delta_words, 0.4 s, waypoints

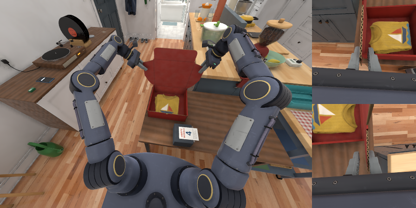R 283 392 570, -28 93 22, 15 -19 97, 19. L -70 417 631, 72 69 3, -14 19 -97, 15. Base. Camera 688, 0 80 61, 100 0 0

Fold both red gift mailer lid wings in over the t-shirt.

R right 0 close 6 L right 0 tipaway 0 close 6 B500500500
